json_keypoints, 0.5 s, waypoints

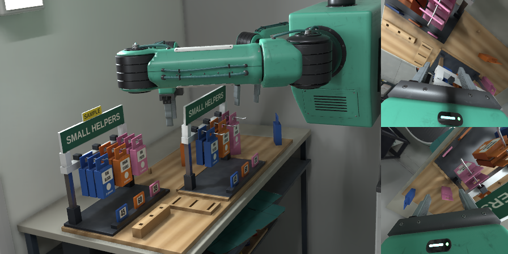R 443 -246 245, 10 1 -100, 53 85 6, 72. L 566 78 264, 1 0 -100, 38 -93 0, 72. Base. Camera -272 1444 724, 47 -83 -29, -88 -47 -8
{"right": {"points": [431.5, -247.5, 364.3, 418.4, -285.4, 242.2, 467.5, -207.3, 247.6]}, "left": {"points": [565.6, 77.6, 384.3, 583.8, 35.2, 264.3, 548.7, 120.7, 264.4]}, "base": [0.0, 0.0, 0.000]}

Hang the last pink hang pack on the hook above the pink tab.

{"right": {"points": [506.4, -298.6, 298.1, 472.9, -327.0, 177.3, 544.5, -268.6, 179.0]}, "left": {"points": [565.8, 77.8, 384.1, 584.0, 35.4, 264.1, 548.8, 120.9, 264.1]}, "base": [0.0, -0.1, 0.000]}
